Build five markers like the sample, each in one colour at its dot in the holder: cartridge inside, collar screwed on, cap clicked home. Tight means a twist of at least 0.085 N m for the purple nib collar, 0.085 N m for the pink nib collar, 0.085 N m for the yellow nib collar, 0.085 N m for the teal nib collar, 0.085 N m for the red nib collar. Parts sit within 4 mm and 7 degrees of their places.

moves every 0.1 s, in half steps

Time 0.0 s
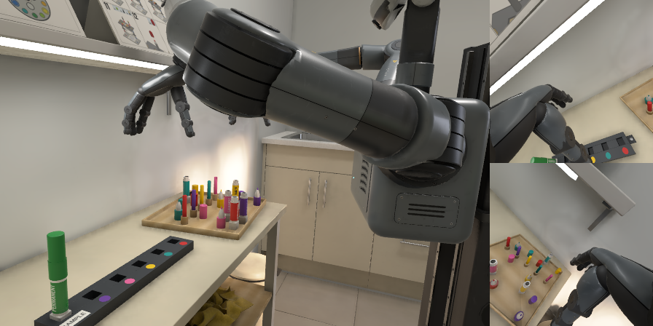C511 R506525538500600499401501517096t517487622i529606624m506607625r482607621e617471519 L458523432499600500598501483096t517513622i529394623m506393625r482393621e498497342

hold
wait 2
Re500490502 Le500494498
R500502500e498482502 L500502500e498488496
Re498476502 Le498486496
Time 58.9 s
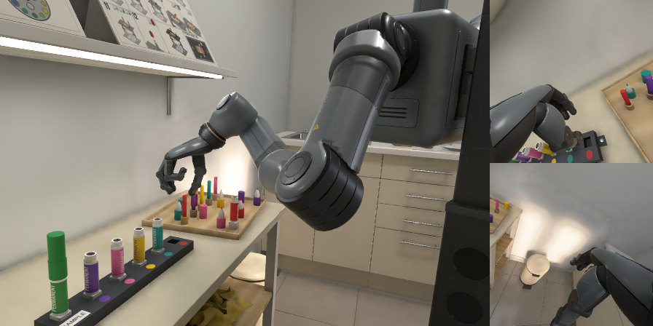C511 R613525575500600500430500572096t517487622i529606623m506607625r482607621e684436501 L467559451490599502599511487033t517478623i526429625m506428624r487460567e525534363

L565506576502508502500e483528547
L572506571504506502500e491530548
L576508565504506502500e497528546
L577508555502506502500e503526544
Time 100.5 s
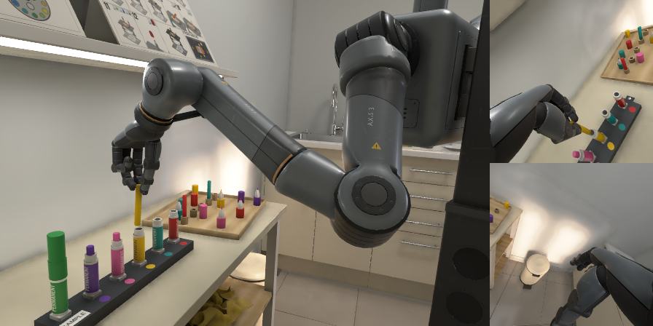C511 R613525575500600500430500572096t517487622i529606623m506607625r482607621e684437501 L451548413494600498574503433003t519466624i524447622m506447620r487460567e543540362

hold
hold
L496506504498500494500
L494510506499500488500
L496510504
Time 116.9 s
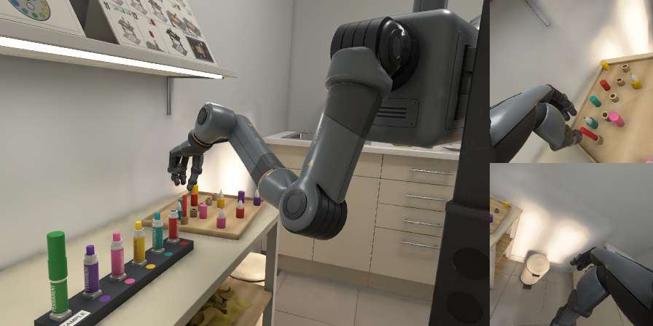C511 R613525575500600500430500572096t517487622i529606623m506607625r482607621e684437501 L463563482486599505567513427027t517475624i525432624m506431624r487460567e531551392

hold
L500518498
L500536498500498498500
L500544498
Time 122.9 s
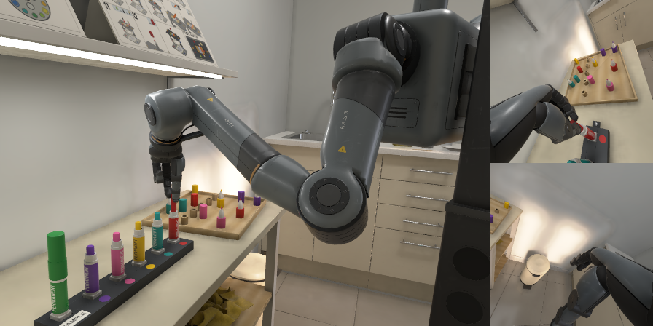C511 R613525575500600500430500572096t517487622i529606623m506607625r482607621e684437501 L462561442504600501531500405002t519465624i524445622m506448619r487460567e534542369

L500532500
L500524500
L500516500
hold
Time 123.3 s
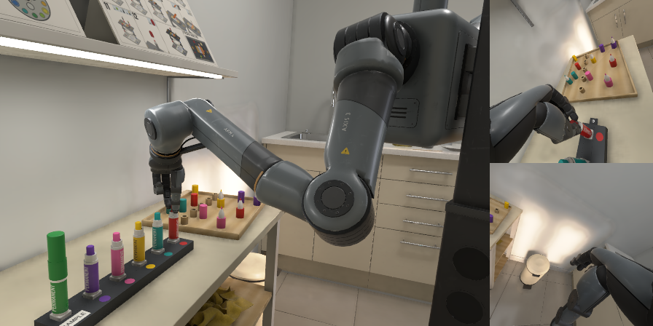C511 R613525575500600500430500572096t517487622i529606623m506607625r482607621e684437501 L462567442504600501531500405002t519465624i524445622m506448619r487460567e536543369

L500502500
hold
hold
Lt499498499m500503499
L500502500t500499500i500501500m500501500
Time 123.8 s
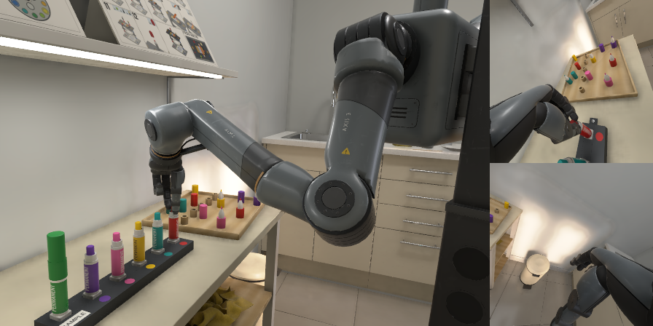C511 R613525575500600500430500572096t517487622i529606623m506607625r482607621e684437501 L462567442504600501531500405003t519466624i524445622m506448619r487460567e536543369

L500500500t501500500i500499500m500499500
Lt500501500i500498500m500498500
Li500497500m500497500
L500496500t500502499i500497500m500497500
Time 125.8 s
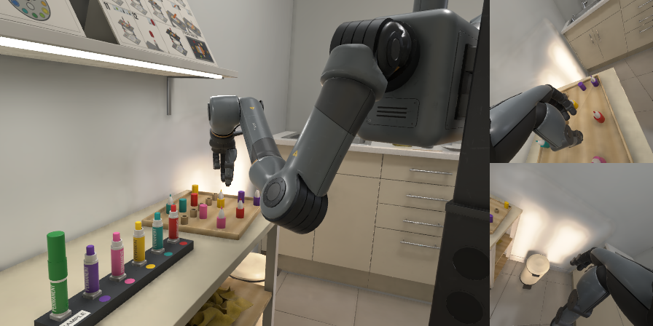C511 R613525575500600500430500572096t517487622i529606623m506607625r482607621e684436501 L491562491501600500507500400031t517477624i526430625m506430625r487460567e522548393

L551518585502514502500e492506562
L551518585502514502500
L551516585502512502500
L551516583502512500500
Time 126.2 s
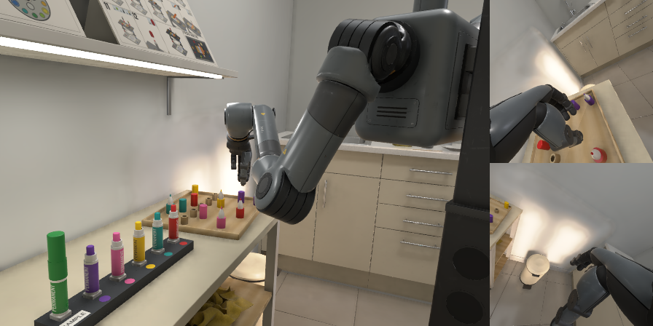C511 R613525575500600500430500572096t517487622i529606623m506607625r482607621e684436501 L504566512500600500495500400031t517477624i526430625m506430625r487460567e521549407

L549516581502510500500
L543514575502508502500
L534510560502506500500
L525508542502504500500
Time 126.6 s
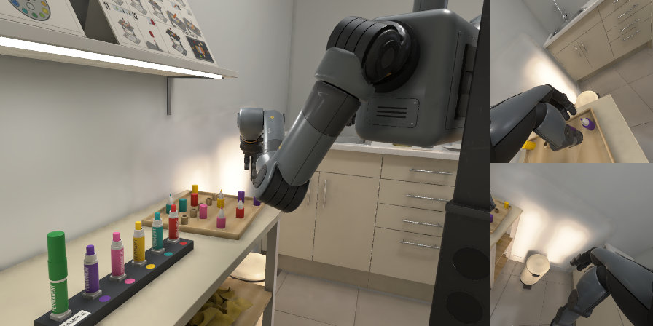C511 R613525575500600500430500572096t517487622i529606623m506607625r482607621e684436501 L513569528499600500488500401031t517477624i526430625m506430625r487460567e521547421

L513504521
L504502506
L500500500
hold
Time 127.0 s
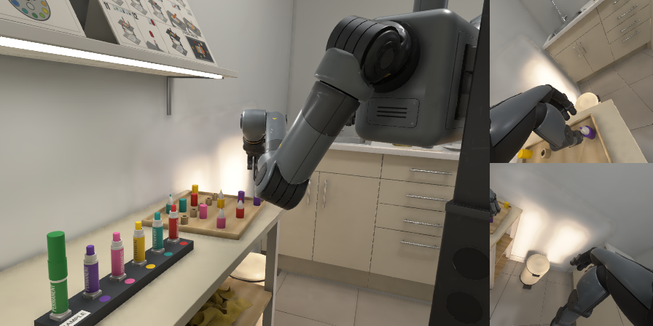C511 R613525575500600500430500572096t517487622i529606623m506607625r482607621e684437501 L515570531499600501488501401031t517477624i526430625m506430625r487460567e521547423

hold
hold
L500516498
L500536498498500500500
L500554498
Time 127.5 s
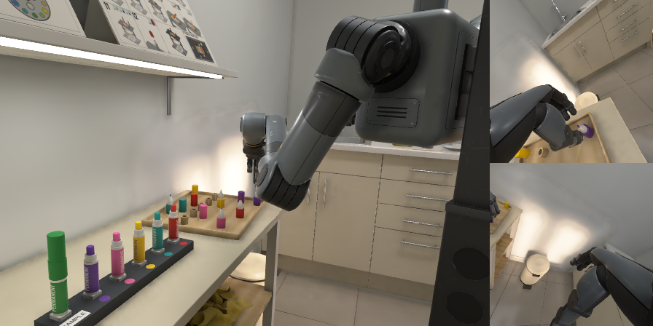C511 R613525575500600500430500572096t517487622i529606623m506607625r482607621e684437501 L515574531499600500488500401031t517477624i526430625m506430625r487460567e522548422

L500560500
L500552500
L500538498
L500520498
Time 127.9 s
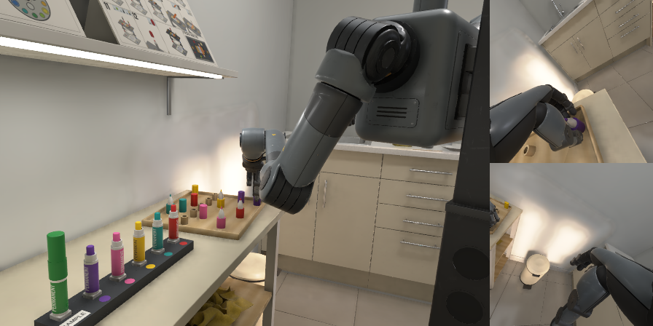C511 R613525575500600500430500572096t517487622i529606623m506607625r482607621e684437501 L515584531499600500488500401031t517477624i526430625m506430625r487460567e523549420

hold
hold
Lt500495500i500502500m500503500
L500500502502500500500t500493500i500504500m500505500
Li500504500m500505500
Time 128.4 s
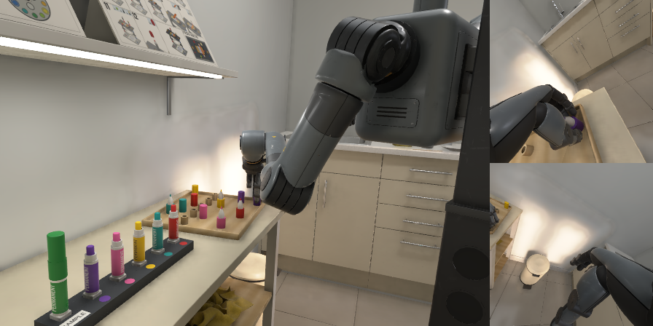C511 R613525575500600500430500572096t517487622i529606623m506607625r482607621e684437501 L515585531499600501488501401025t517474624i525432625m506432625r487460567e524549420

Lt500495500i500505500m500505500
Lt500499499i500502500m500501500
Lt500493498i500502500m500503499r500500499
Lt501486495i500504498m500505497r500500497
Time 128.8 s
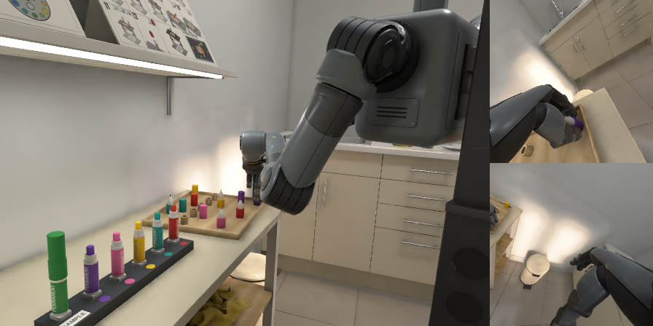C511 R613525575500600500430500572096t517487622i529606623m506607625r482607621e684437501 L515585531499600501488501401019t517471624i525435625m506435625r487460567e524549420

L498496500t501482494i499507497m500508496
L498480498r500500497
L494460494500498500500i499508498m500509497r500500497
L481450481500496500500r500500497
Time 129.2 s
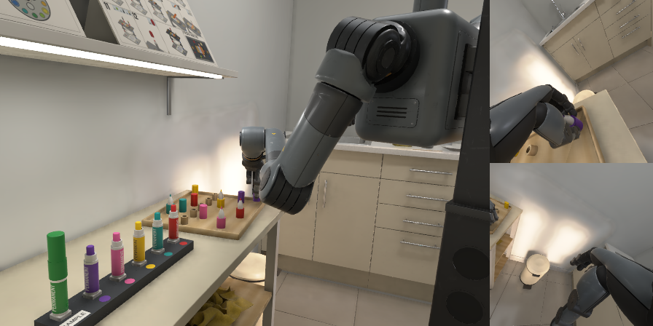C511 R613525575500600500430500572096t517487622i529606623m506607625r482607621e684437501 L515581531499600501488501401016t517468623i525435624m506435624r487460563e523549420

L466448466500492500500t502485495r500500497
L447456447500486500500r500500497e494502466
L434466434498482500500
L429478425498478500500r500499498
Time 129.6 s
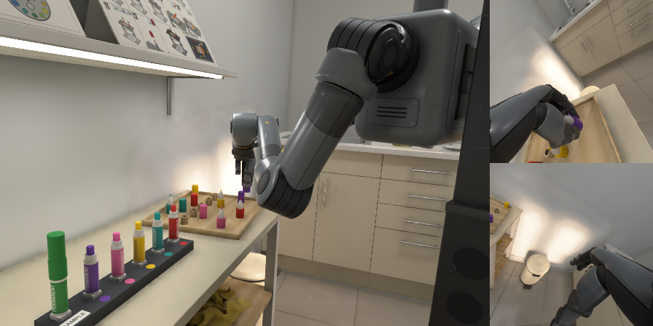C511 R613525575500600500430500572096t517487622i529606623m506607625r482607621e684437501 L506572522499600501496501400016t517468623i525435624m506435624r487460559e521549412

L429484421500474500500
L431486419500472500500
L433486418498472500500t503485496r500499499
L435488416498470500500
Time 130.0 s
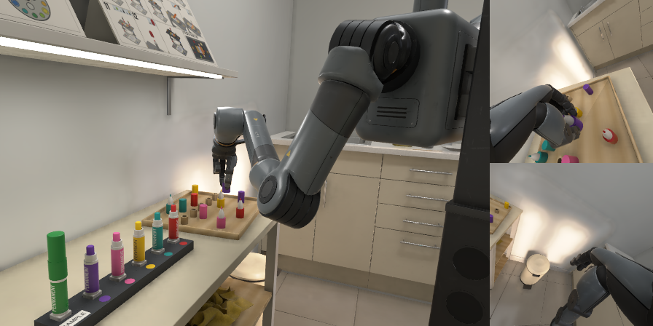C511 R613525575500600500430500572096t517487622i529606623m506607625r482607621e684437501 L490568505499600501516501401016t517468623i525435624m506435624r487459558e522549399

L437488416498468500500
L439486414498466500500e523500455
L440486412500464500500e527500460
L444488410500464500500
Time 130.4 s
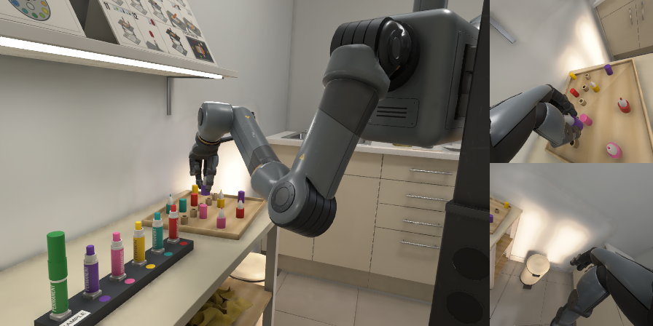C511 R613525575500600500430500572096t517487622i529606623m506607625r482607621e684437501 L477565486499600501540501408016t518468623i525435624m506436624r487458557e527548389

L448488410498464500500
L450488409498464500500
L452488409498464500500
L454486407498464500500
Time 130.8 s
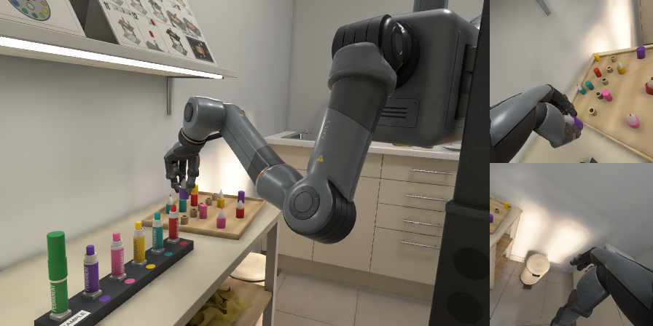C511 R613525575500600500430500572096t517487622i529606623m506607625r482607621e684437501 L464562463500600500566501425016t518468623i525435624m506436624r487458557e532548381

L456486405500462502500
L458488405500464502500
L460488403498464500500
L462488401498464500500
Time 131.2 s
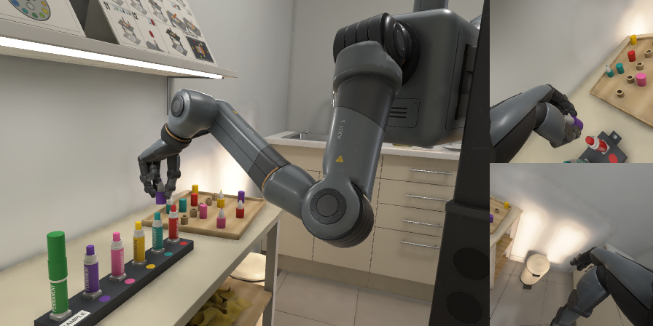C511 R613525575500600500430500572096t517487622i529606623m506607625r482607621e684437501 L454559442499600500584501446016t518468623i525435624m506436624r487458557e537547375

L464486402498466500500
L468486400498468500500
L470486398500468500500
L474488398500470500500
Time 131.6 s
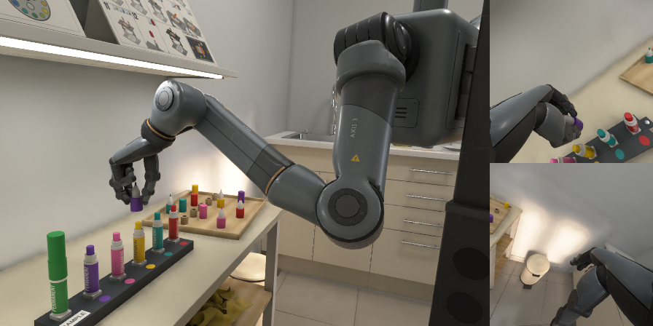C511 R613525575500600500430500572096t517487622i529606623m506607625r482607621e684437501 L447556420499600500595501469016t518468623i525435624m506436624r487458557e541546372

L476488398498472500500
L476490398498474500500t501485495r500499499
L478492398498478500500
L484500405498482502500
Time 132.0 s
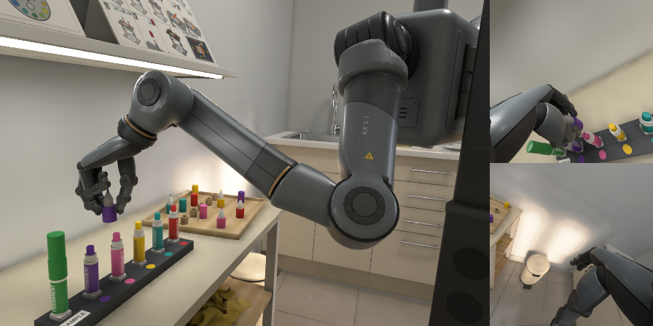C511 R613525575500600500430500572096t517487622i529606623m506607625r482607621e684437501 L442554397500600500599500488016t517468623i525435624m506436624r486457556e543544368

L489510419500484502500
L493518447500490500500
L496520474498496500500
L497514488
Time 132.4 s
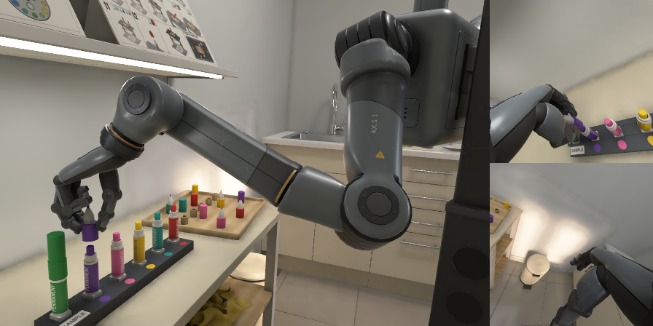C511 R613525575500600500430500572096t517487622i529606623m506607625r482607621e684437501 L440557385499600500600501496016t517468623i525435624m506436624r486457556e545543367

hold
hold
hold
L504506502502500504500
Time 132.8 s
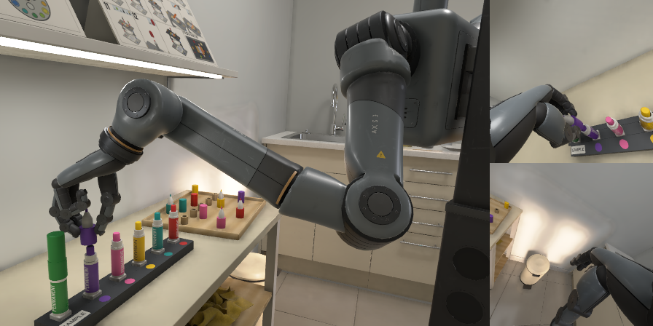C511 R613525575500600500430500572096t517487622i529606623m506607625r482607621e684437501 L439558384499600499600501496016t517468623i525435624m506436624r486457556e546543367

L506512504504500506500
L504518502504500506500
L502520502
L500522500
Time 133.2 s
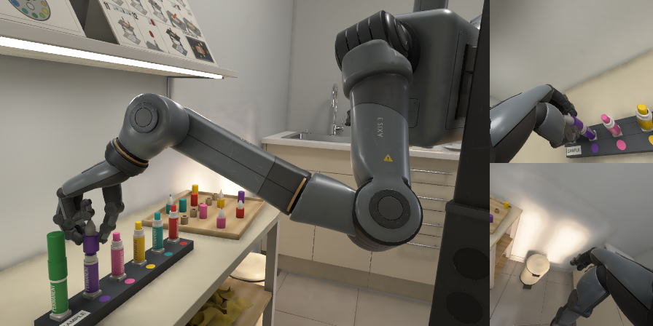C511 R613525575500600500430500572096t517487622i529606623m506607625r482607621e684437501 L440562385495600502600505496016t517468623i525435624m506436624r486457556e550545368

L500520500500504500500
L500512500500524500500
L500506498500546500500
L500506496500562500500
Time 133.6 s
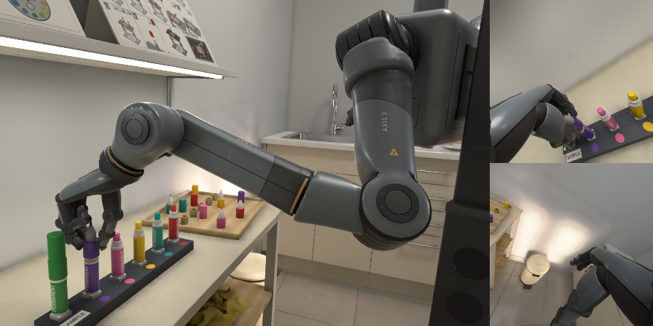C511 R613525575500600500430500572096t517487622i529606623m506607625r482607621e684437501 L440564385495600502597505478016t517469623i525435624m506436624r486457556e550542364

L500502496500570500500
L500500498502564500500
L500500498502554500500
L500500500500532500500
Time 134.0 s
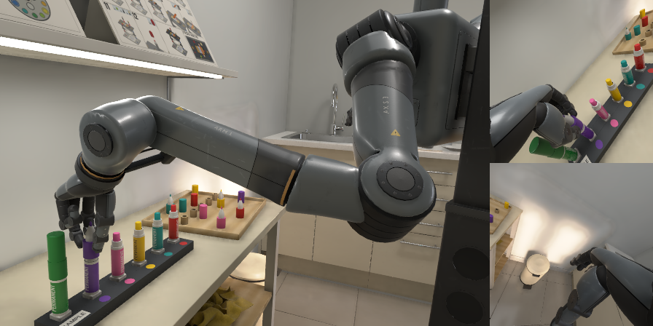C511 R613525575500600500430500572096t517487622i529606623m506607625r482607621e684437501 L440564384496600503577505436016t517468623i525435624m506436624r486457556e546534355

hold
L500500500
hold
L500500500500506498500
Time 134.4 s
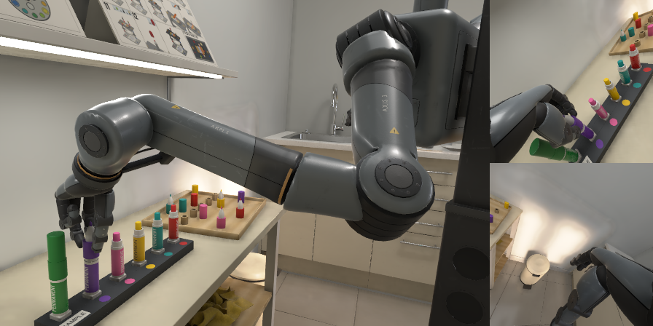C511 R613525575500600500430500572096t517487622i529606623m506607625r482607621e684437501 L440564384497600503574505433016t517468623i525435624m506436624r486457556e545534355

L498502498500538498500e470488494
L498502496500572500500
L498502498500594500500
L496502498500604498500
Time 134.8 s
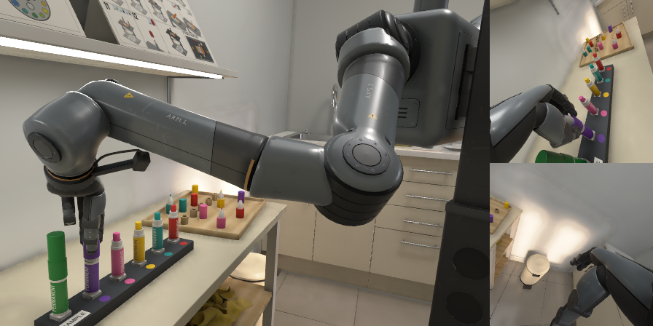C511 R613525575500600500430500572096t517487622i529606623m506607625r482607621e684437501 L440564384499600504526504403016t517468623i525435624m506436624r486457556e534528353

L494502498500608498500
L496502500500608500500e397442519
L496500500500600500500e407424514
L498500498500582498500e423420511
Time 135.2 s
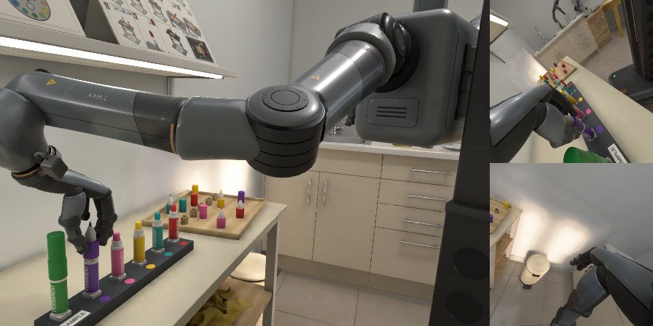C511 R613525575500600500430500572096t517487622i529606623m506607625r482607621e685437501 L439564384502600503451504413016t517468623i525435624m506436624r486457556e512515355

L498500496500546498500
L500500498500516500500
hold
hold
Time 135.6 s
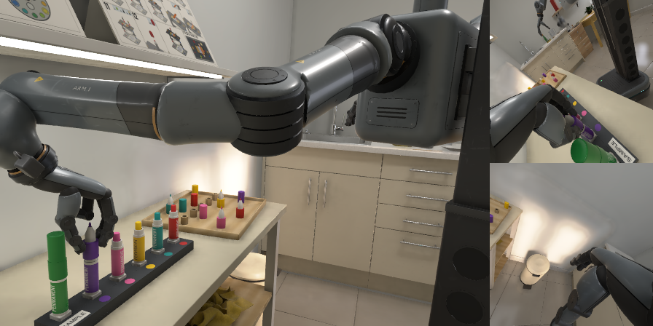C511 R613525575500600500430500572096t517487622i529606623m506607625r482607621e685437501 L439564383503600503440504420016t517468623i525435624m506436624r486457556e506509357

hold
L500500504498500504500t500491498i500505499m500505498e506492492
L502498506495494508500t500498500i500501500m500501500
L504498504496466506500t500501500i500499500m500499500
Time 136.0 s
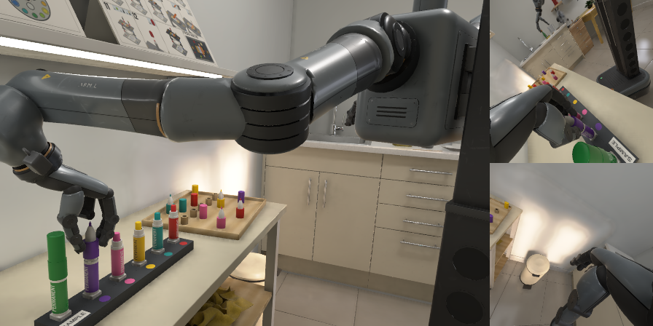C511 R613525575500600500430500572096t517487622i529606623m506607625r482607621e684436501 L439564384499600500444500417018t517470624i525435624m506435624r486457556e508508355

L504498502498434502500t500501500i500498500m500498500
L502498500500412500500t500501500i500498500m500498500
L500500498500400500500t500502500i500497500m500497500
L500500500500396500500t501503500i500497500
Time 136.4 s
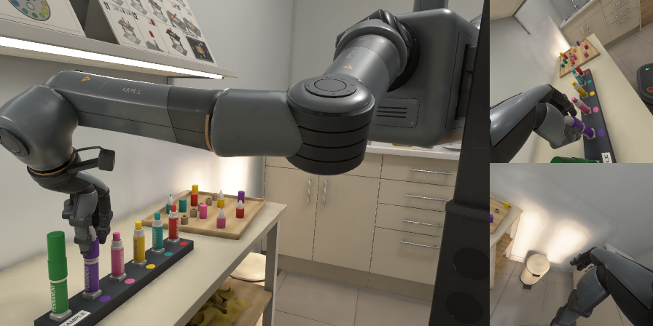C511 R613525574500600500430500572096t517487622i529606623m506607625r482607621e684436501 L440564384500600499508499400023t517472624i525432624m506432625r486457556e523512347

L500498500500396502500t501503500i500498500r500501501
L500498500500394502500t500503500i500501500m500499500r500502504
L500500502500394502500i500501500r500503506
L500502504502394502500i500500501m500499500r500502506
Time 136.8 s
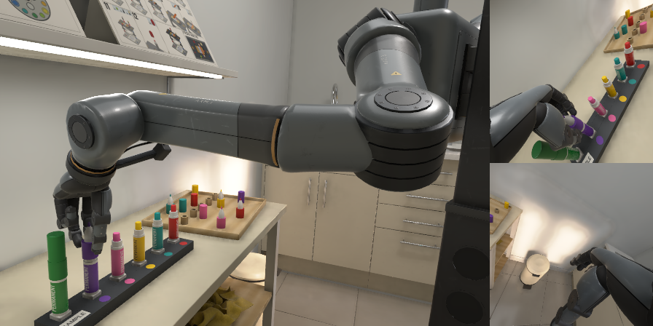C511 R613525575500600500430500572096t517487622i529606623m506607625r482607621e684436501 L440564384501600499571499429027t517475624i525431624m506431625r487459560e540514341

L498500504502398504500i500499500r500500506e545548519
L498500504500408502500t500501500r500500504
L498498504500424502500r500500503
L498498502498456502500
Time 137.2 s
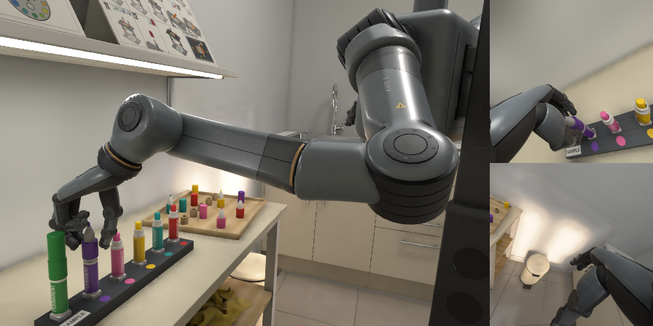C511 R613525575500600500430500572096t517487622i529606623m506607625r482607621e684437501 L439563385499600500600501494029t517476624i526431624m506430625r487460566e547525347

hold
L500502500500498500500
hold
Lt500497500i500502500m500503500
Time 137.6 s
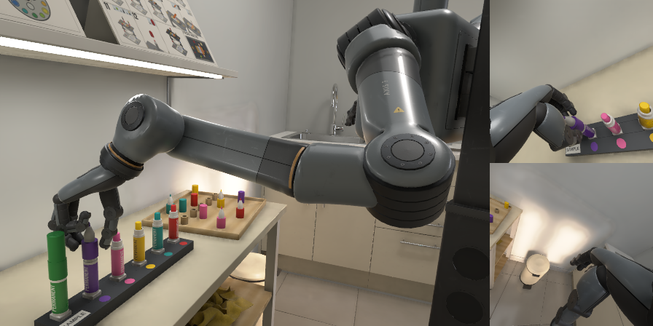C511 R613525575500600500430500572096t517487622i529606623m506607625r482607621e684437501 L439564385499600500600501496029t517476624i526431624m506430625r487460567e547526348

L500502502t500495500i500504500m500505500
Lm500505500
L500502500t500496500i500504500m500505500
Lt499500500i500499500m500501500
Lt500494498i500502499m500503498r500500499
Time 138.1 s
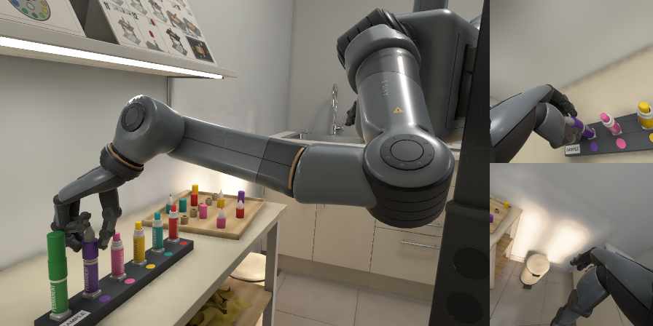C511 R613525575500600500430500572096t517487622i529606623m506607625r482607621e684437501 L439564385499600500600501496020t517472624i525435624m506436625r487460567e547526348

L500500500500506500500t501488496i500504498m500505497r500500497
L500500500500534500500t502485495i500506498m500507497
L500500500500564500500r500500497
L502500496500584500500t501486496i499507498m500507497r500500497
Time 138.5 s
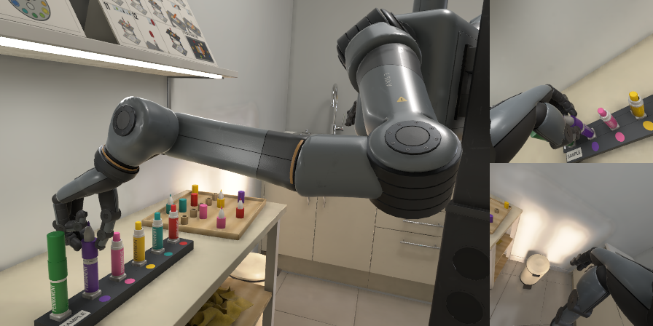C511 R613525575500600500430500572096t517487622i529606623m506607625r482607621e684437501 L439564385499600499596500471017t518469623i525435624m506436624r487460563e546521344

L502502496500596498500m500508497r500500497e466436470
L500502498500602498500r500500497
L498500500502604500500t501486496r500500497
L498500500502606500500
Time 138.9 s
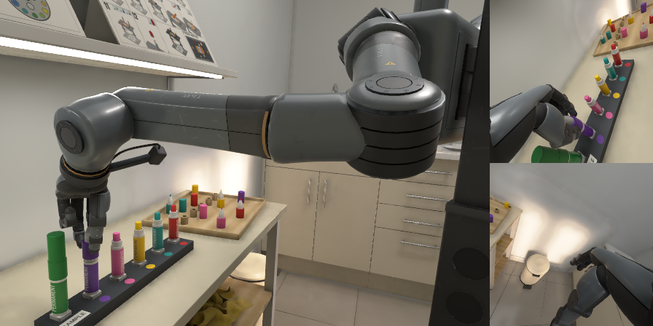C511 R613525575500600500430500572096t517487622i529606623m506607625r482607621e684437501 L440565384499600498559499419016t517469623i525435623m506436624r487460560e536511341

L500500500502606498500r500499498
L500500500502608498500
L500500500500606498500
L500500500500594498500r500499499
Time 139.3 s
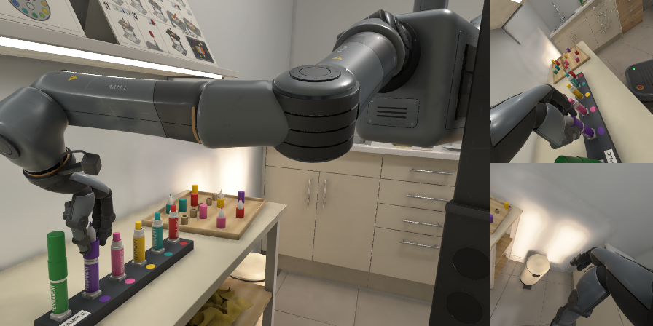C511 R613525575500600500430500572096t517487622i529606623m506607625r482607621e685437501 L439565384499600500474500403016t517469623i525435623m506436624r487459558e517508349

L500500500500578498500
L500498498500548500500
L500498498500518500500
Lt500488497i500506499m500507498r500499499
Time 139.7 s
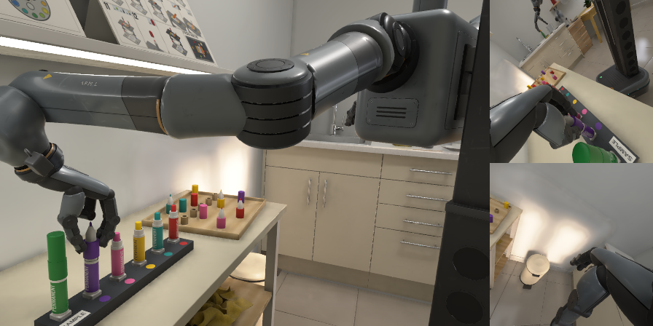C511 R613525575500600500430500572096t517487622i529606623m506607625r482607621e684437501 L439565384499600501440500420016t517469623i525435623m506436624r487458557e508507354

Lt500491498i500504500m500505499
Lt500493498m500504498
Lt500497499i500501499m500502499
L500498500498496500500t500500499i500500499m500500499r500501501
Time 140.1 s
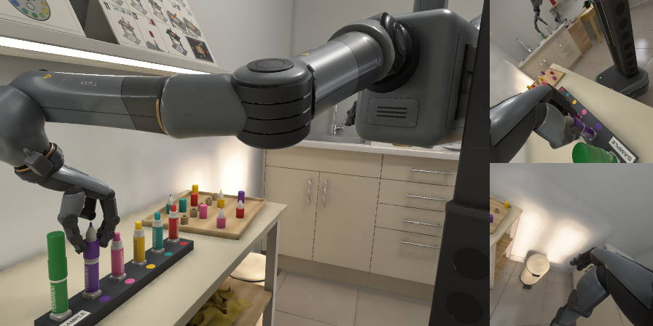C511 R613525575500600500430500572096t517487622i529606623m506607625r482607621e684437501 L439564384499600501440500420018t517470623i525435624m506436624r486457556e508507354

L500498500498470500500t500501500i500499500m500499500
L502498500500438500500i500498500m500498500
L504500500500414500500t501502500i500497500m500498500
L502498500500402500500e585510453
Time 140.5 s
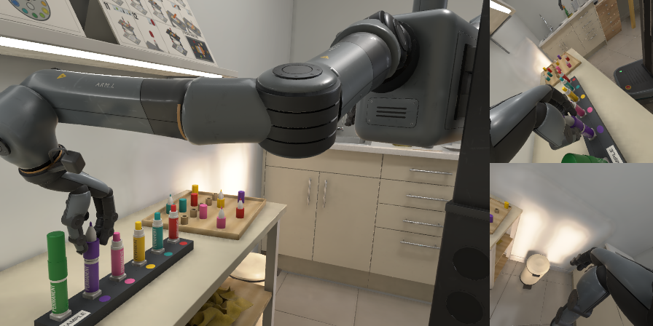C511 R613525575500600500430500572096t517487622i529606623m506607625r482607621e684437501 L439564384499600499468499405021t517471623i525433624m506434624r487458557e517509348

L500498500502396502500i500499500
L500500500500394502500t500502500i500501500m500498500r500501503
L500500500500398500500t499502500i500500501r500501505
L500500500500402502500t499502501i500499501r500502506
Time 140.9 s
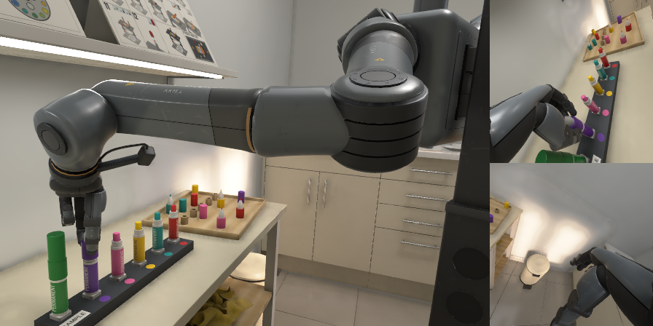C511 R613525575500600500430500572096t517487622i529606623m506607625r482607621e684437501 L440564384500600499552499415025t517474623i525432624m506432624r487459560e535509340

L500500502500404502500t499502501r500501506
L500500504502406502500i500499500e548536507
L500500504500410502500r500500503
L500500504500418502500
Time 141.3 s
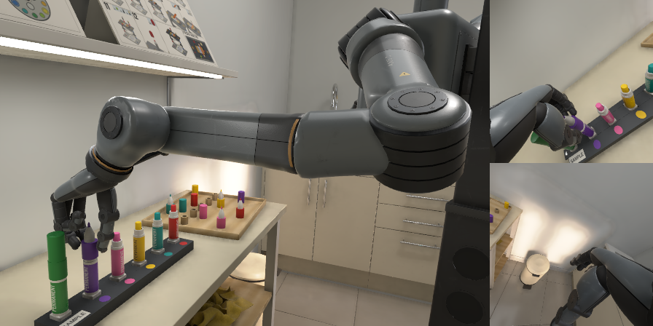C511 R613525575500600500430500572096t517487622i529606623m506607625r482607621e684437501 L440564384500600500595500469028t517476624i526431625m506431624r487460566e545516341

L498500502500440502500
L498502502498472502500
L500502502498494500500
hold
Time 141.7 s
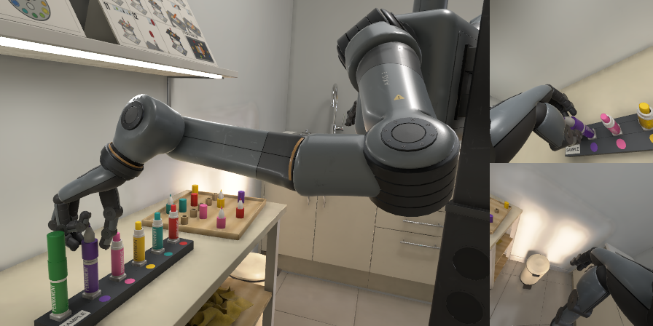C511 R613525575500600500430500572096t517487622i529606623m506607625r482607621e684437501 L439564385499600500600501496028t517476624i526431625m506431624r487460566e546522345

hold
Lt500494500i500505500m500504501
L500502498
Lt500494500i500505500m500505500
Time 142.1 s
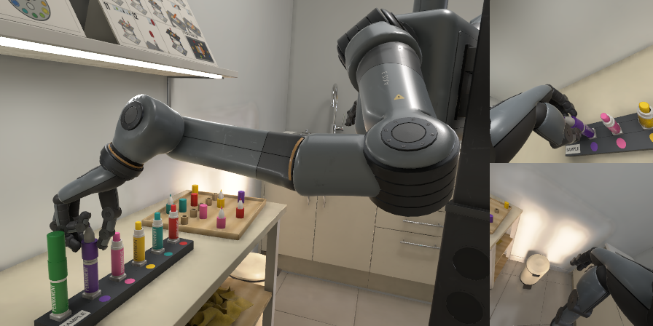C511 R613525575500600500430500572096t517487622i529606623m506607625r482607621e684437501 L439564385499600500600501496020t517472624i525434625m506434625r487460566e546522345

Lt500497499i500501500m500502499
Lt501491497i500504499m500504498r500499498
L500500500500506500500t502485495i499507498m500506497r500500497
L500500500500534500500t502483495i499509497m500507497r500500497
